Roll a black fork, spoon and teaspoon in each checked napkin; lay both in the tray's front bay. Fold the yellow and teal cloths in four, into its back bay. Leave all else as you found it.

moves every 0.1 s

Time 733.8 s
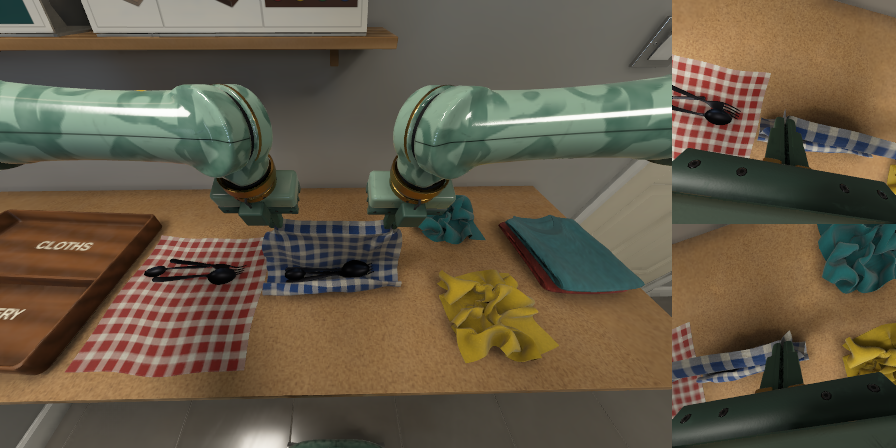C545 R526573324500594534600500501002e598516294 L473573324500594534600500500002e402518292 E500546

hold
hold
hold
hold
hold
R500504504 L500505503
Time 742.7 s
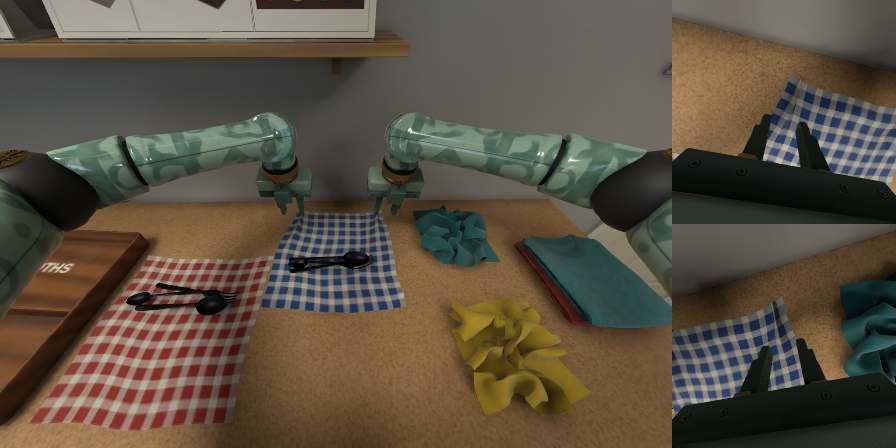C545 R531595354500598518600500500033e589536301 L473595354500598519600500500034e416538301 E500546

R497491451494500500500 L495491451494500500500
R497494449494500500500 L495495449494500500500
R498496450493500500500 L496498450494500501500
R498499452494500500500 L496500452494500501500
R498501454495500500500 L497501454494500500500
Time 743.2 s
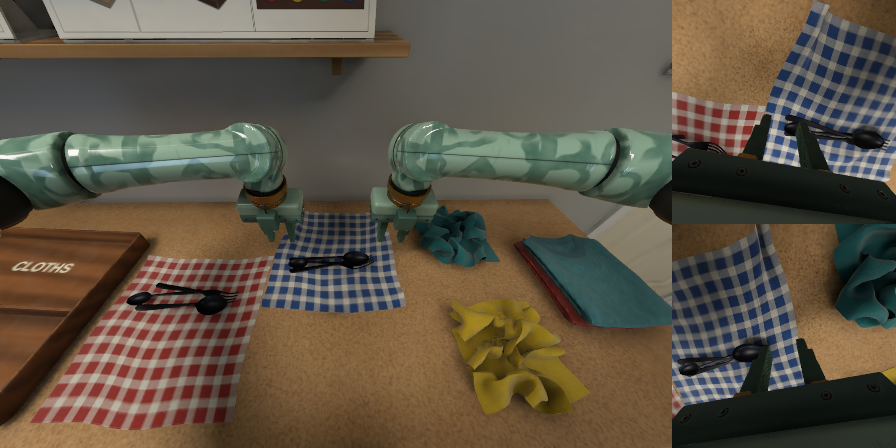C545 R530593329500600509600500500033e597531297 L471593329500600510600500500034e405532296 E500546

R498503456495500500500 L497503456495500500500
R498504458495500500500 L497505458495500500500
R498506460495500500500 L497507460496500500500
R498507462496500500500 L498508462496500500500
R498507465496500500500 L498508465496500500500
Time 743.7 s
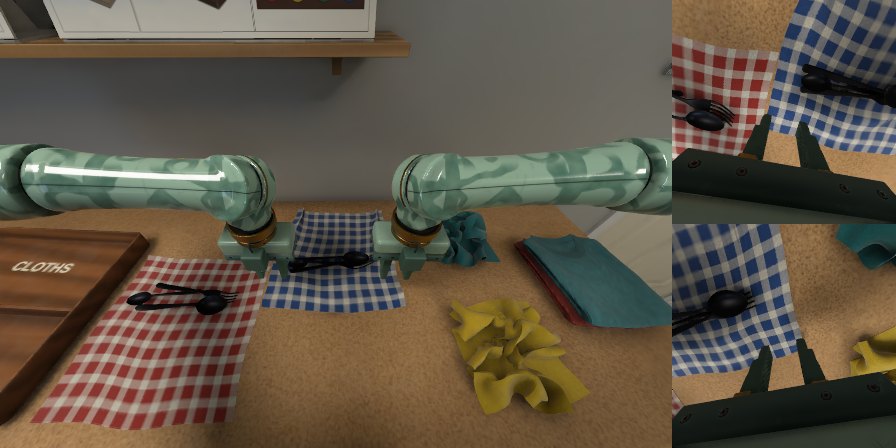C545 R529596309500600502600500500033e600530295 L469596308500600503600500500034e399531293 E500546

R498507470497500500500 L499508470496500500500
R499505481 L499505481
hold
R500500499499500500500
hold
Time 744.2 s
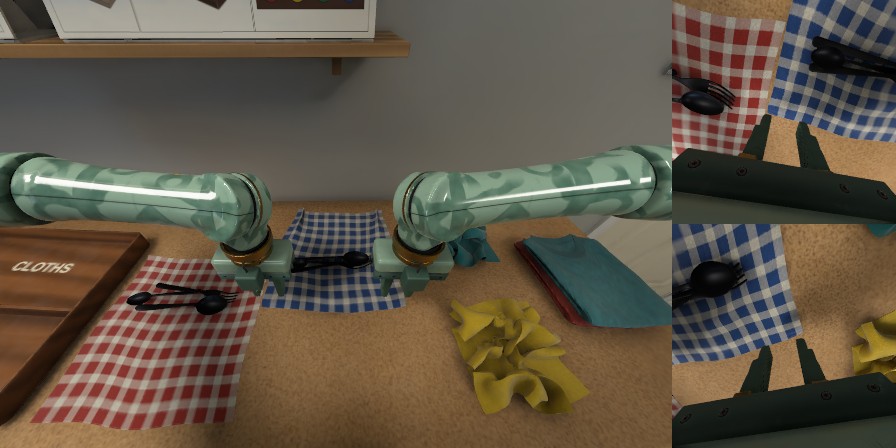C545 R529597302500600500600500500033e600530295 L469598302500600500600500500034e398532292 E500546

hold
hold
R502506499500495500500 L501506498500501500500
R504513498500491500500 L501512498
R504517498500491500500 L501515498500502501500
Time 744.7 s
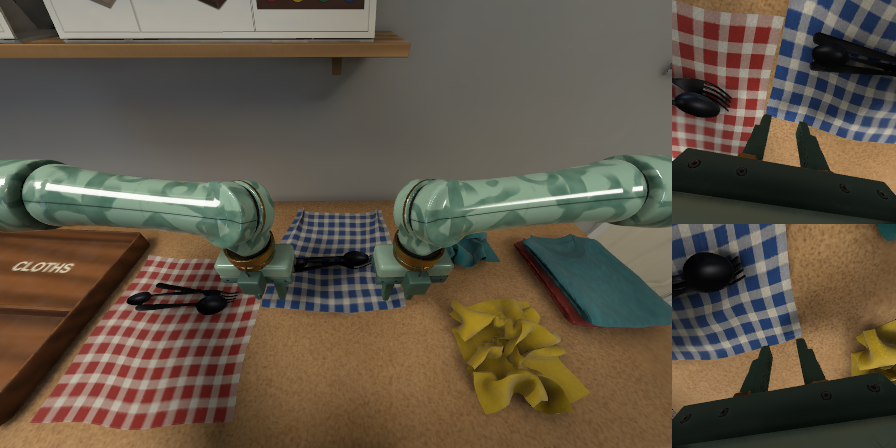C545 R530601302500600499600500508033e601532295 L469601302500600500600500499034e398534293 E500546

R503517498501493500500 L500515498500502501500
R502517499501496500500 L500517498
R501516499 L500516499
R501510500 L500510500
hold
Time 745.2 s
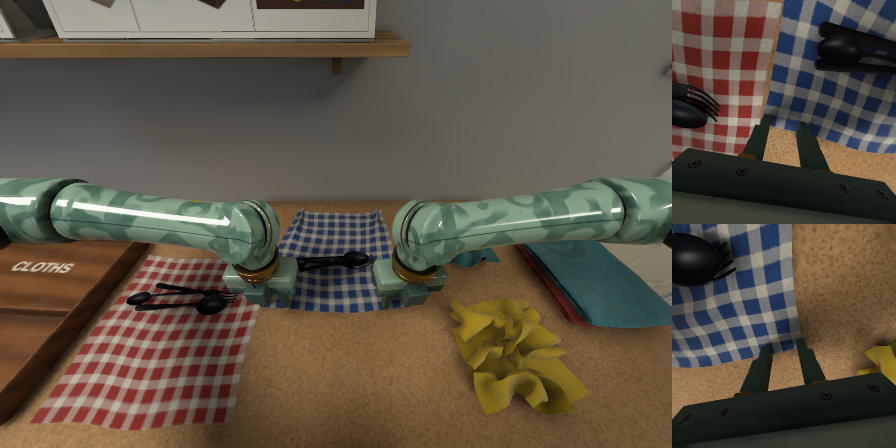C545 R531608302500600500599500513033e602538295 L469608301499600500600501497034e399539293 E500546

R500500499 L500500499
hold
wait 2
R500500500
R500501500 L500501500
R500502500 L500502500
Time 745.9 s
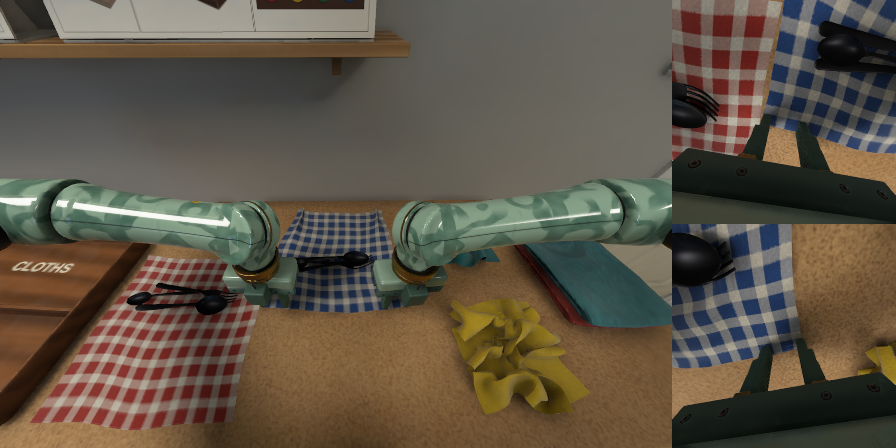C545 R531609302500600500599500513033e602539295 L469609301499600500600501497034e399539293 E500546

R500502499 L500502500
R500502499 L500502499
R500503499 L500502499
R500503500500499500497 L500502499500500500495
R499503500500499500505 L501502499
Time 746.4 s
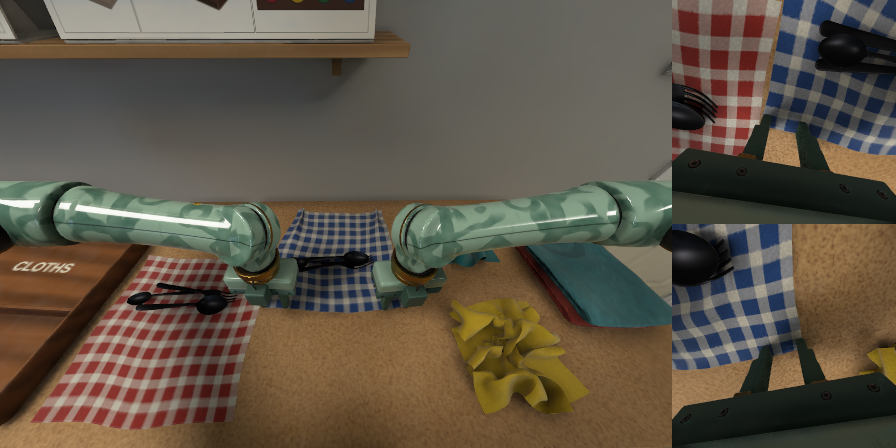C545 R531610302500600500599500513033e601539295 L469610302500600501600500497032e399540293 E500546

R498503500 L502502499
R497502499500500501505 L502502500499500500496
R497502499
R497502499499500501506 L501502500500500500496
R497502499499500501505 L502502499
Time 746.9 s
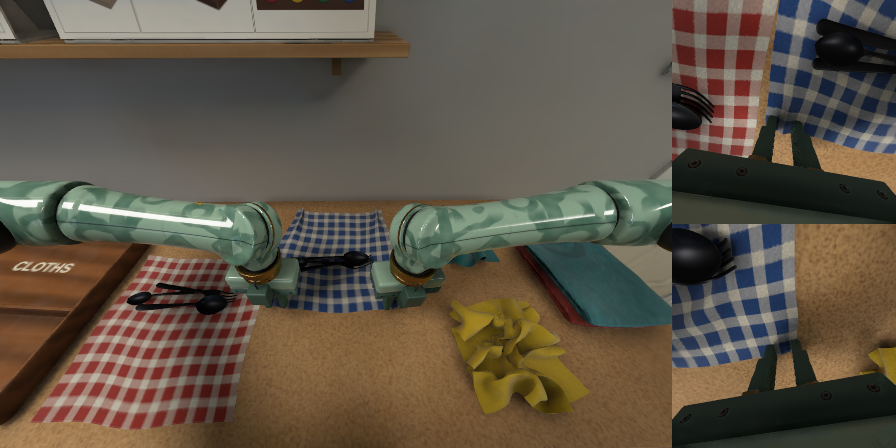C545 R530610302501600500599499513021e601539295 L470609301500600500600500497020e400540294 E500546

R497502500500500501505 L502502499500500500495
R497502500500500501505
R496502499500500501505 L502501500500500500497
R496502499500500501505 L503502500500500500495
R497502499499500500505 L502502499500500500497
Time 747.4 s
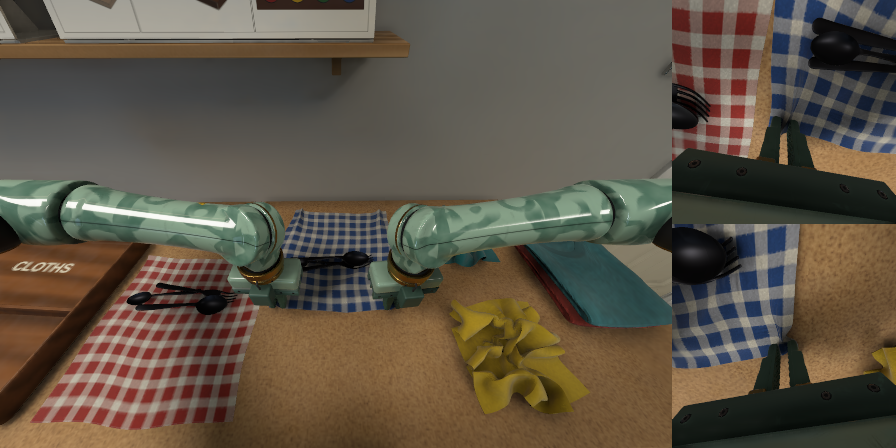C545 R529610302500600501599500513012e600539296 L471609301500600500600500497010e401540294 E500546

R497502500 L502502499500500500497
R497502500500500501505
R497502500500500501500 L501502500499500500497
R497502499 L502502500
L502502500500500500500
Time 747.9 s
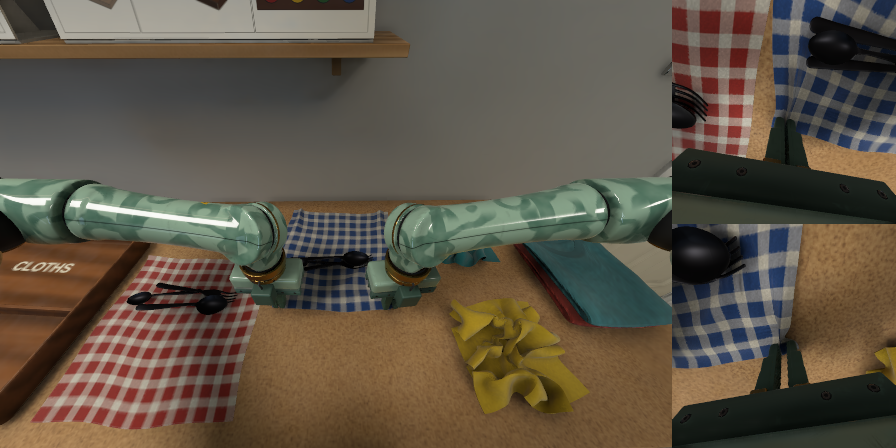C545 R528610302500600500599500513009e599539296 L472609301500600500600500497002e401540295 E500546

hold
hold
L501501499500500500505
hold
hold
L501502499
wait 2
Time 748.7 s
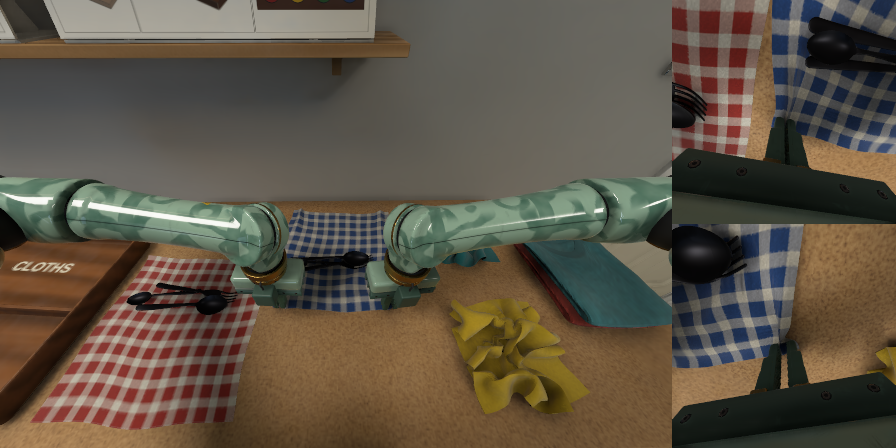C545 R528610302500600500599500513009e599539296 L472609301499600500600501498002e402539295 E500546

R499501499 L501501499
R499500500500501501500 L501499499499501499500
R499499500500501501505 L501498499
R499498500 L501498500
L500498500
R500499499500500500497
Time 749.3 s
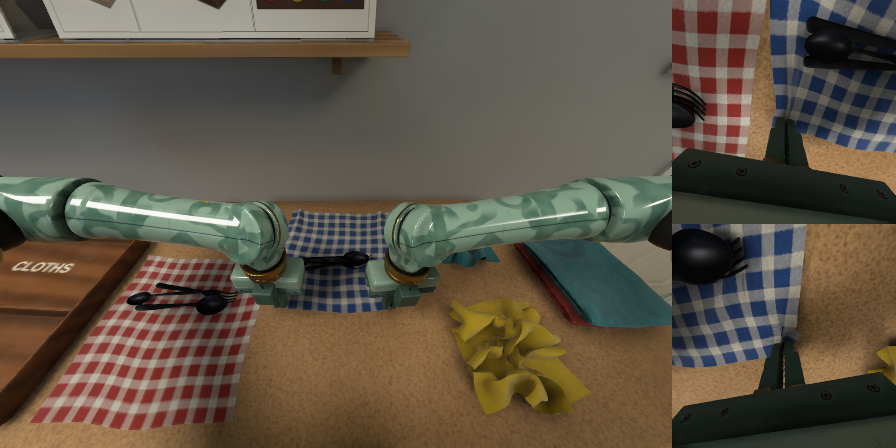C545 R528609302499600500599501512004e599539296 L473609301500600500600500497002e402539295 E500546

hold
hold
R500500500
hold
R500500500500500500505
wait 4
R500494501499503500500 L500495501499499500500
R500489504498505499500 L500490504
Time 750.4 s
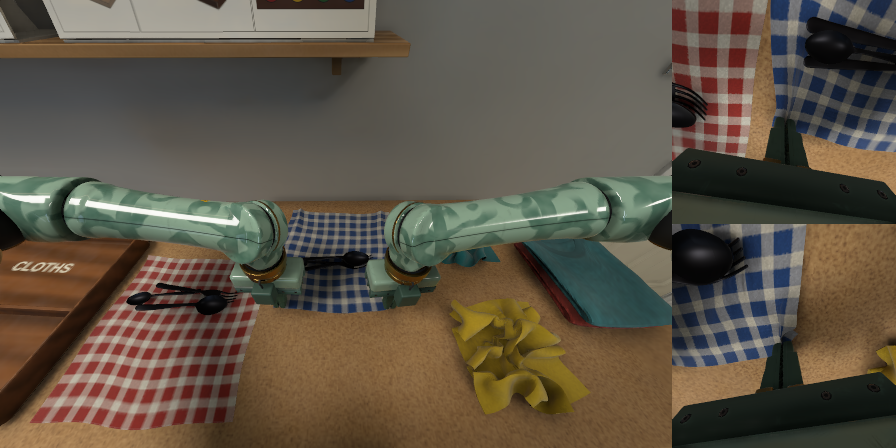C545 R528608302499600499599501511001e599538296 L472608301500600499600500497002e402539295 E500546

R500486507498507499500 L500488506498498500500
R500487507498507499500 L500488507498498500500
R500487508498506500500 L500487508498498500500
R500486510498504500500 L500487509498499500500
R500486512497502500500 L500487510497499500500
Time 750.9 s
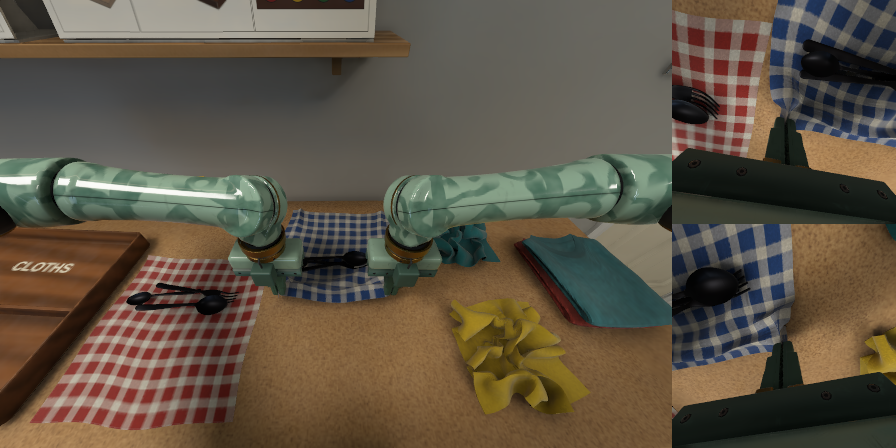C545 R528601306500600496600500500001e598533297 L472602305500600495600500500002e402534295 E500546

R500486513497500500500 L500487512497500500500
R500487514496500500500 L500488513497500500500
R500488515496500500500 L500489514497500500500
R500491517497500500500 L500491516496500500500
R500493518497500500500 L500493517496500500500
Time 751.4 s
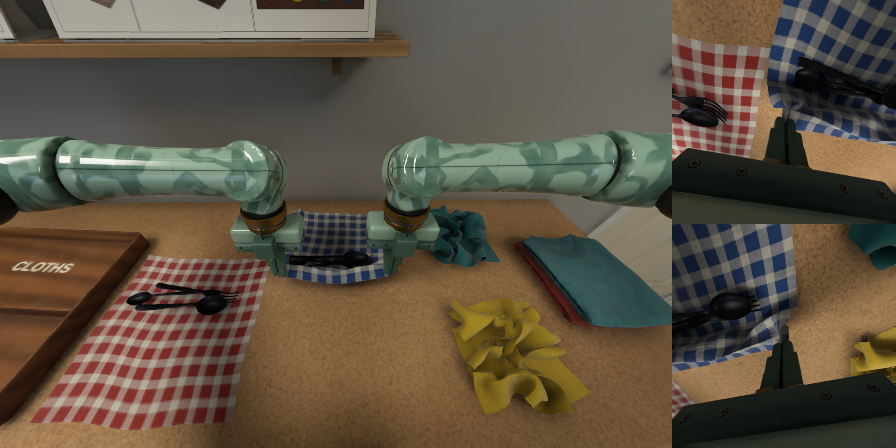C545 R528595314500599489600500500001e596530297 L472596313500599489600500500002e404531296 E500546

R500494519496500500500 L500495518496500500500
R500494519496500500500 L500496518497500500500
R500497519497500500500 L500497518497500500500
R500500519497500500500 L501499517497500500500
R500504519497500500500 L500503516497500500500
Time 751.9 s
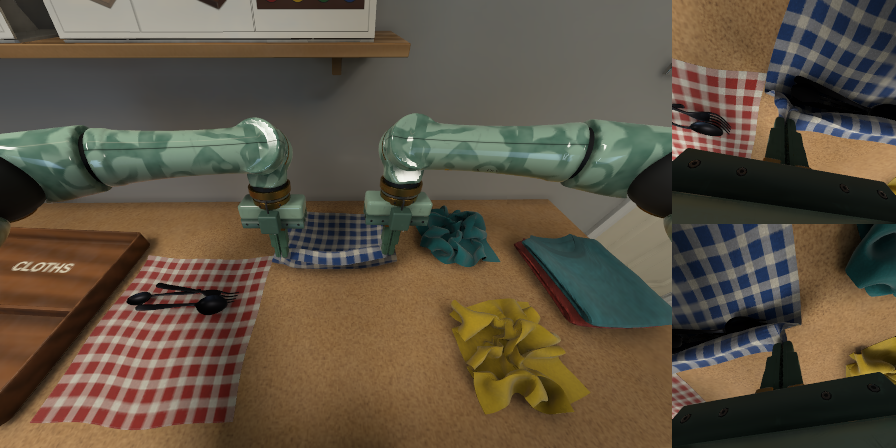C545 R528593323500598483600500500001e591530300 L472594321500598483600500500002e409531298 E500546

R500507519498500500500 L500507515498500500500
R500509517498500500500 L500509514498500500500
R500510515498500500500 L500509513498500500500
R500511512 L500509511498500500500
R500512510499500500500 L500509509
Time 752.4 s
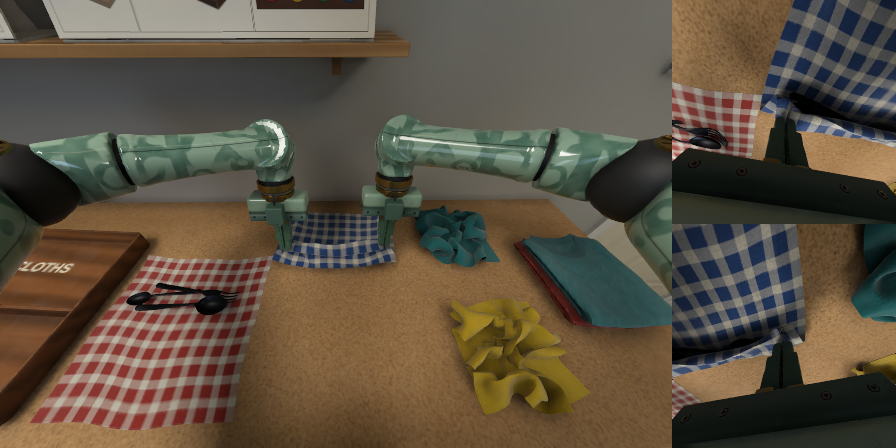C545 R528598333500597477600500500001e585534302 L472599330500597477600500500002e414535300 E500546

R500513508498500500500 L500509507499500500500
R501513507 L500510506498500500500
R500513506499500500500 L500510506
R500512505499500500500 L501509504499500500500
R500508502 L500505502
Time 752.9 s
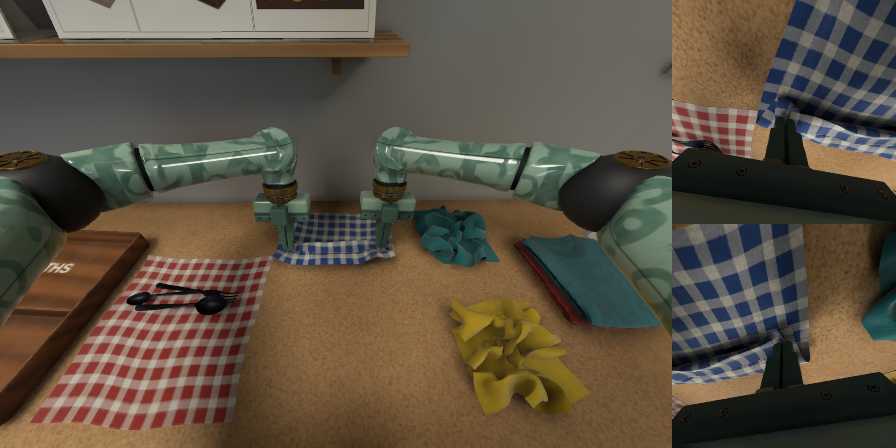C545 R528604336500597474600500500001e581539303 L472604333500597475600500500002e417539301 E500546

hold
hold
hold
hold
R501499500500500500510 L499500500500500500510
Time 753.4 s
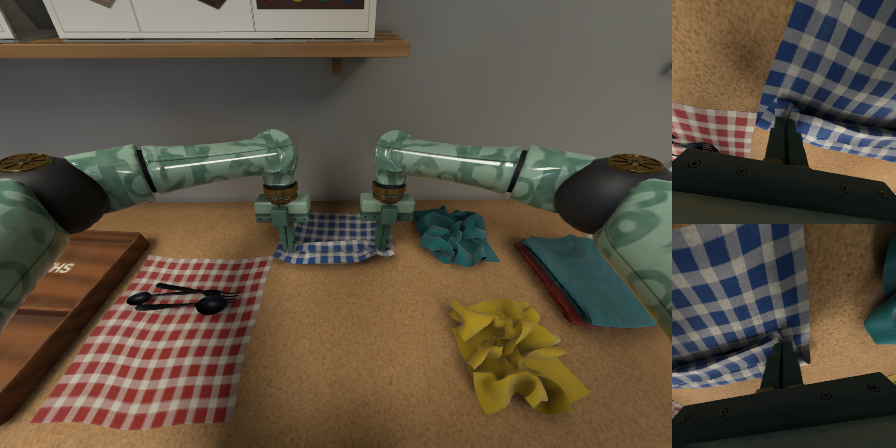C545 R528606337500597474600500500001e581540303 L472605333500597474600500500002e417539301 E500546

R503499500500500500520 L497500500500500500520
R504500501 L496500500
R504500500 L496500500
hold
hold
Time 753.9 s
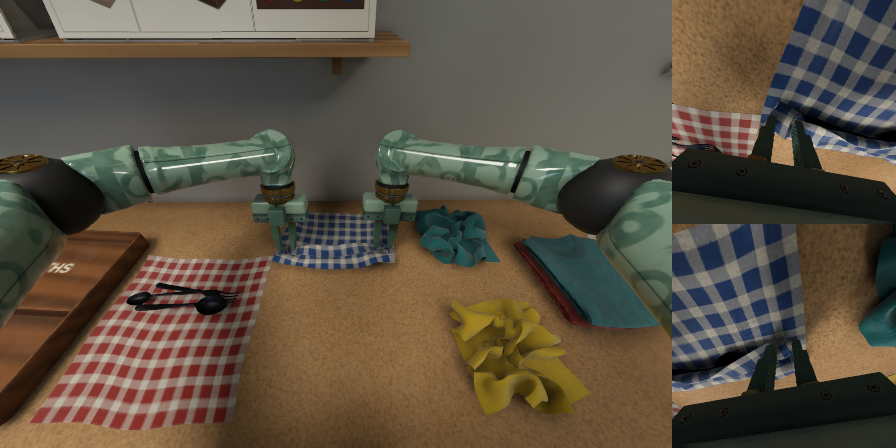C545 R529606337500597474600500500021e582540303 L471605334500597474600500500022e416539301 E500546

hold
hold
hold
R500491504504499500503 L500491504503499501503
R501482509507499500505 L500484510507499501505
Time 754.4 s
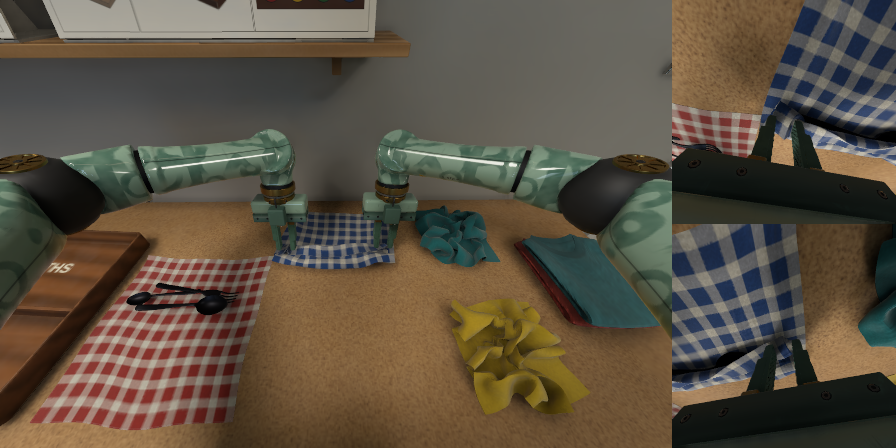C545 R529606337500597474600500500022e582539303 L471605334500597474600500500022e416538301 E500546

R501480514510500500500 L500482516510500500500
R501484517512500500500 L501486521512500500500
R501488524514500500500 L504489527513500500500
R502490529515500500504 L506491531515500500503
R502493531515500500500 L506494533515500500500
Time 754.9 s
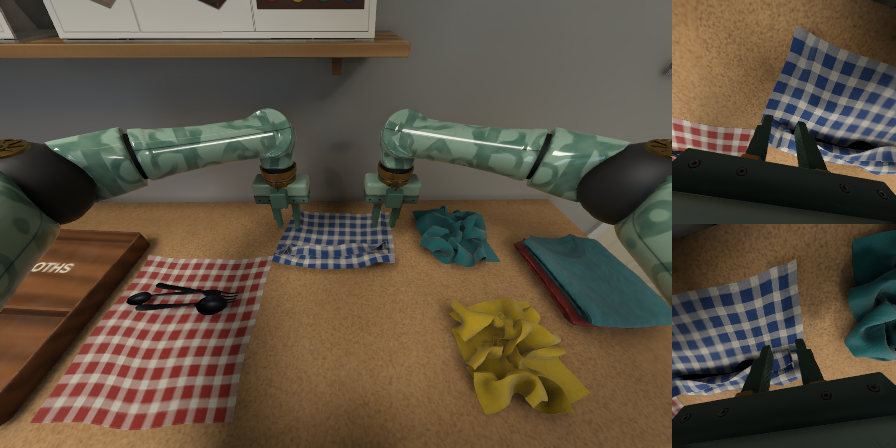C545 R530597349500600497600500501030e584535302 L472597347500600497600500501030e417535301 E500546

R502496530515500500500 L506497533515500500500
R501501528514500500500 L506501531514500500500
R501505526513500500500 L505505529513500500500
R501507524511500500500 L503508526512500500500
R501508521510500500500 L503508522510500500503
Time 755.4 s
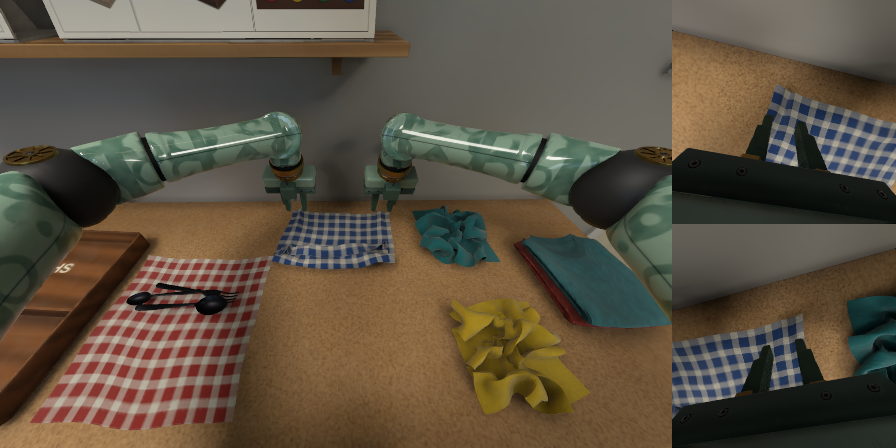C545 R530598362500598519600500501030e583537303 L474598361499598518600500501030e421538303 E500546

R500505512 L502505513506500500500
hold
R500499500501500500500
R500500499
hold
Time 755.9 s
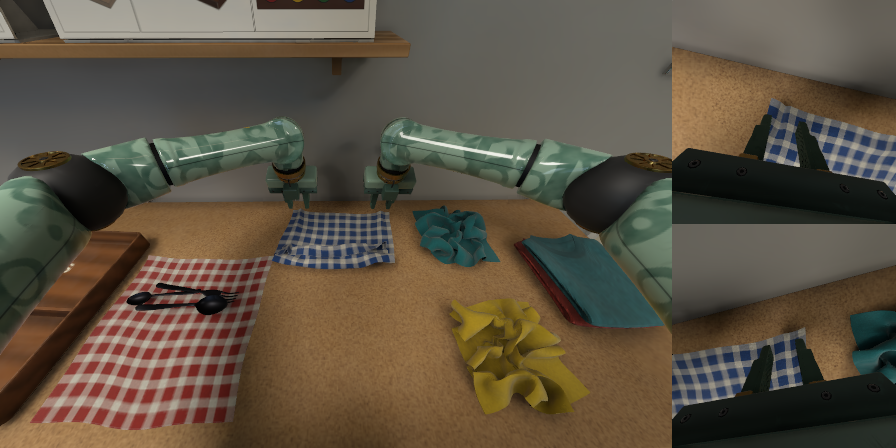C545 R531600367500597526600500501030e583539303 L475600366499597525600500501033e423539303 E500546

hold
hold
hold
R503503503 L499504505501501500497
R506507507 L499508510
R506511507 L500511510
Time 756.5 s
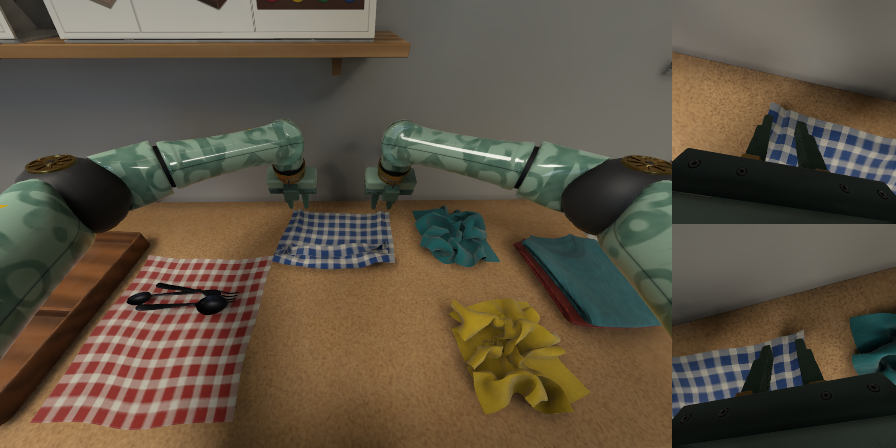C545 R531601368500597526600500501030e583540303 L475601368499597526600501500030e424541303 E500546

R505512505500501500500 L500511508500500499500
R503513503 L500512505
R501512502 L500513503
R500509500 L500508501
L499503500
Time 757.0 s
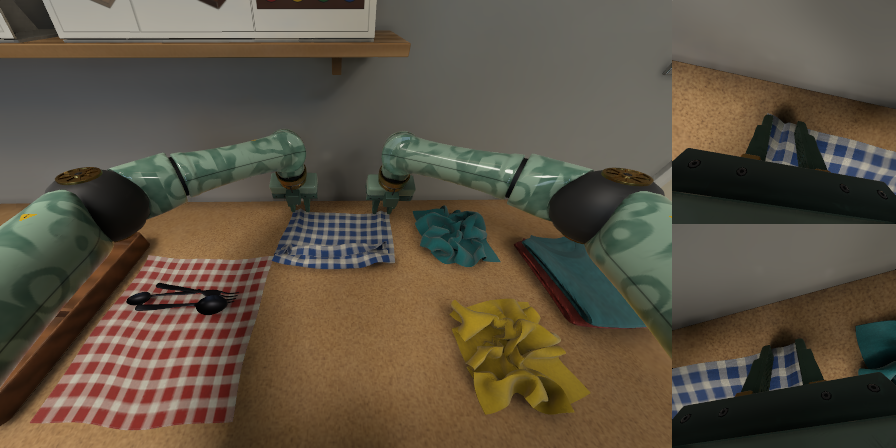C545 R533608370500597526600500500030e582544303 L475608371500597526600500500030e426545303 E500546

R500499499
hold
hold
hold
R500500500 L500500499
R500501500
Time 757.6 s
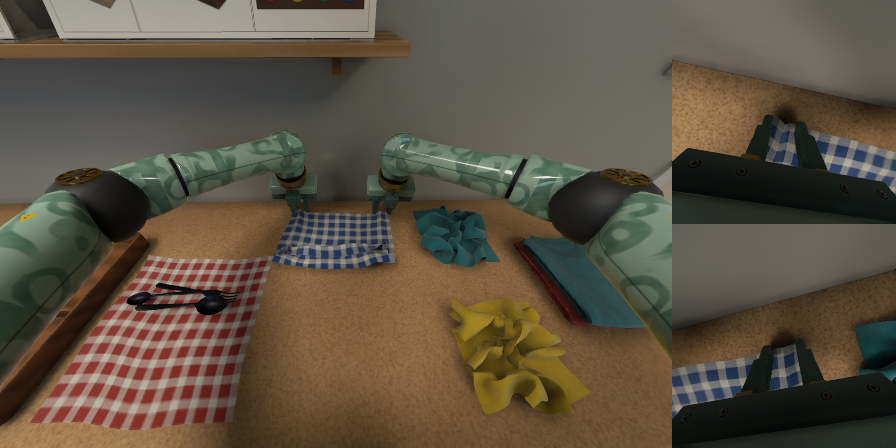C545 R533608370500597526600500500030e582544303 L474608371500597526600500500030e426545303 E500546

R500502500 L500501500
R500502500 L500501500
R500502500 L501501500
R500502500500500501495 L500501500500500500496
R499502500 L501501500
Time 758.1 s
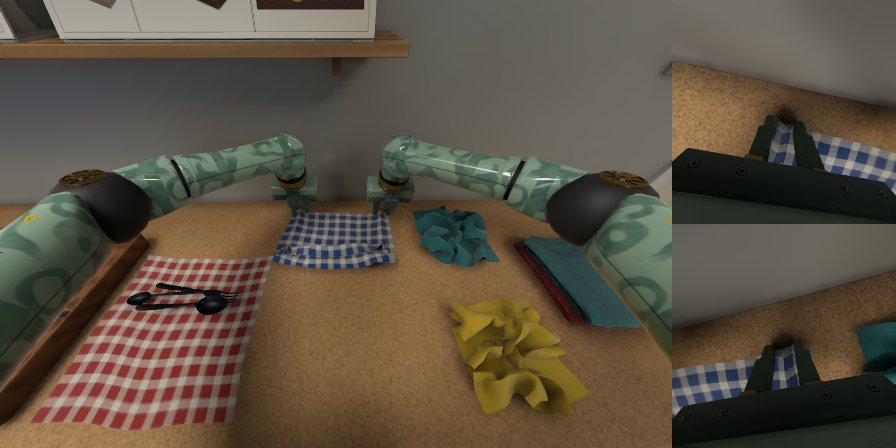C545 R533609370500597526600500500026e581545303 L474609371500597526600500500026e427545303 E500546

R498502500500500500495 L501500500500500500495
L501500500
R498502500500500500495 L501501500500500500495
R497502499 L502501500
R498502499500500500495 L501501500500500500495
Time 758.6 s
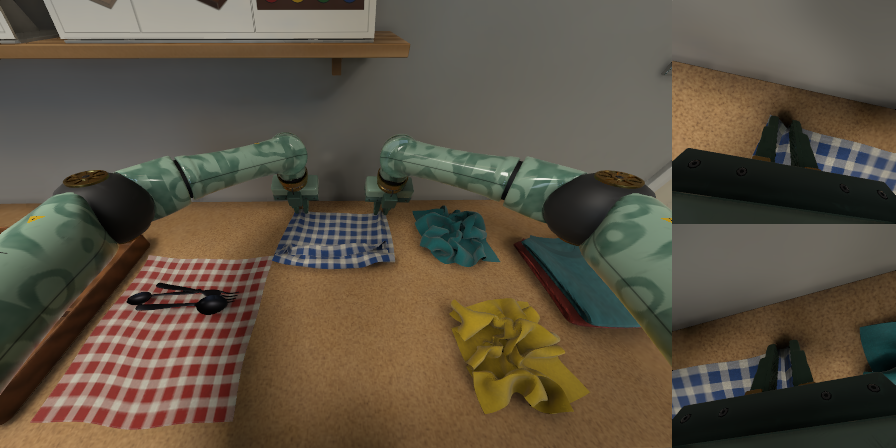C545 R532609370500597526600500500012e581545303 L475609371500597526600499500012e427546304 E500546

R497502500 L501502500
R498502500500500500497 L501502500500500500497
L501501500
R499502500500500500497 L500501500500500501497
R498503500 L501502500
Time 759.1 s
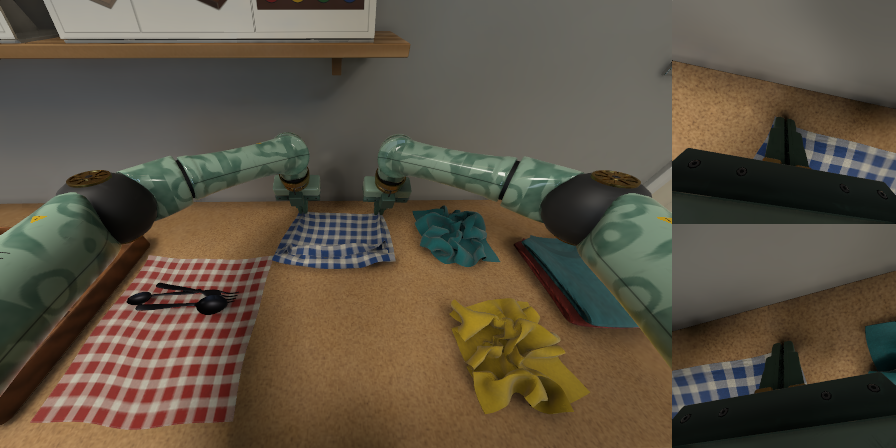C545 R531609370500597526600500500003e580545303 L476609371501597526600499500002e428546304 E500546

R500503500500500500497 L499501501501500500497
R500502499 L500501501
hold
R500503500499500500505 L499502500500500501505
L499502500
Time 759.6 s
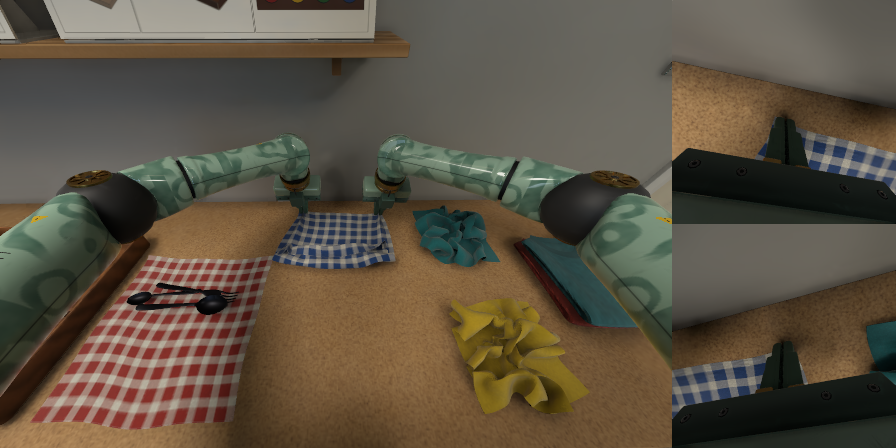C545 R531609371499597526600501500002e580545304 L477609372500596527600499500002e428546304 E500546

R500502500
hold
hold
L499501500
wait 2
R499496498501500499500 L499495497
R499490496502500499500 L498489494501500500500
R499485494503500500500 L497484492502500500500
